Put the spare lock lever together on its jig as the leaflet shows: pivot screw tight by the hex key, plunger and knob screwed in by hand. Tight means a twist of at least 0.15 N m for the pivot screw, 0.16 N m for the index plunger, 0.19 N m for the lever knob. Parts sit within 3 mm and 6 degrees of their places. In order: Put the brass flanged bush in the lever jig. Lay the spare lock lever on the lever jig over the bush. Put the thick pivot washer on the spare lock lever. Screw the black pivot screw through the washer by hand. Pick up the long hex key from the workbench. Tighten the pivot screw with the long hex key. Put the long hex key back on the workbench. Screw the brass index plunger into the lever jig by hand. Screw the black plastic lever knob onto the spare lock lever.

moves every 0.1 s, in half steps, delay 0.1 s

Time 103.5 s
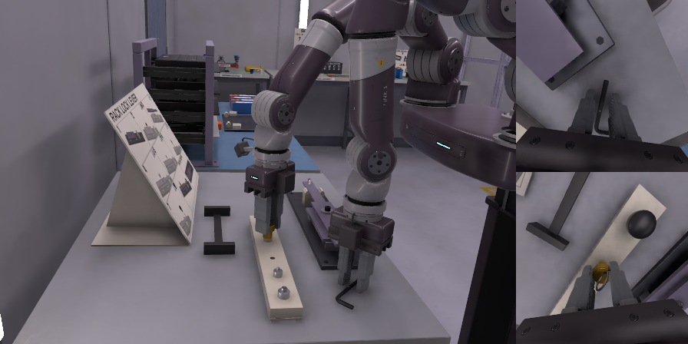C519 R508594445500600500562500578025e549490476 L547606417500600500577500436024e548479417

R503466501 L503468501500500500524
R504460503 L501446502500496500500
R504456503 L501426502500494500500
R504444503 L501406497500490500500
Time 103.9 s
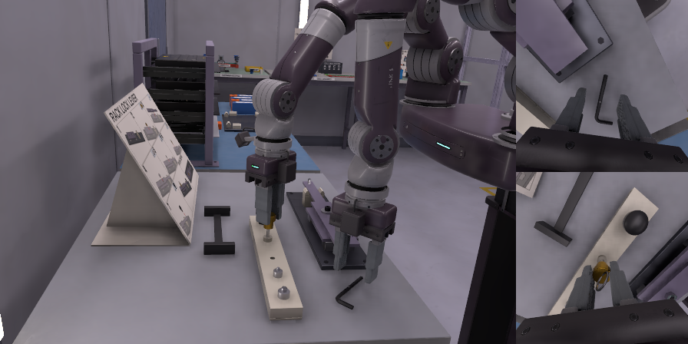C519 R508588445500600500562500578025e550486477 L547598417500600500578500437048e551473417

R509430505 L502396486500488500500
R534430510 L503408456499486498500
R563438516 L502432426499486498500
R586462520 L499458402499486498500
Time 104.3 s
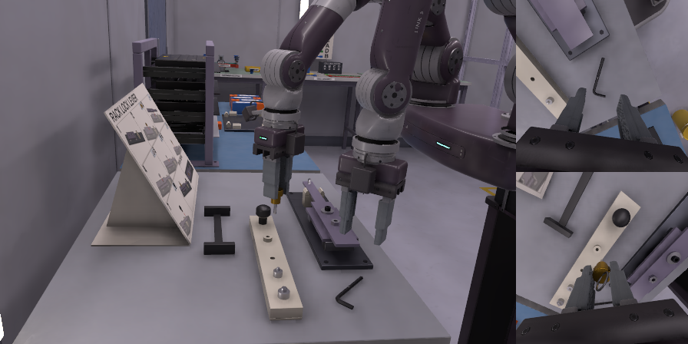C519 R513575446499600500562501578025e554476479 L546579410499600500583500444048e565456416

R600486522 L499478394500488500500
R606500526 L500490404499490498500
R604504527 L499494425499492498500
R587514522 L499494458
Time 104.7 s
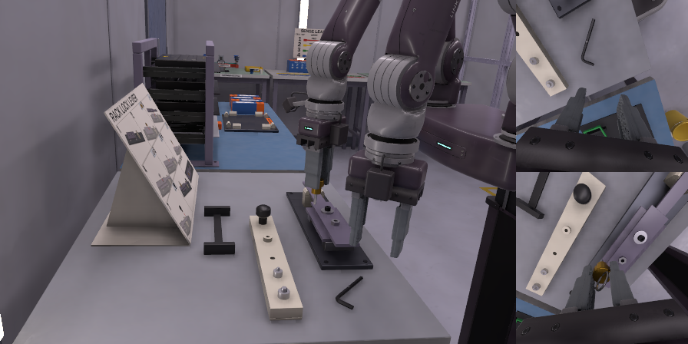C519 R533572450499600500562501578025e566464483 L546575390500600501587500451048e571454404

R563522516
R534516510
R512506505
R503500501 L501500502498500501500
